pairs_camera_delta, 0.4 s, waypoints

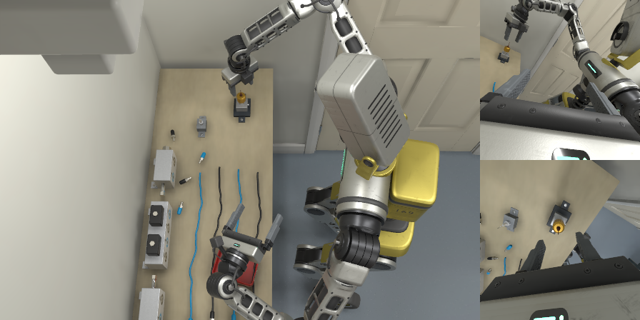R 6 -243 1636, 6 40 92, 79 -58 20, 60. L 50 141 1294, 45 -80 40, 81 17 -57, 110. Base. Camera 1559, -5 -40 -92

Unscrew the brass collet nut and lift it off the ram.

R: position x=-7 y=-1 z=+5 rotation rx=+1.7 ry=+14.2 rz=+34.0 | L: position x=+0 y=+0 z=+0 | base forward=+0 left=+0 turn_left=+0.0
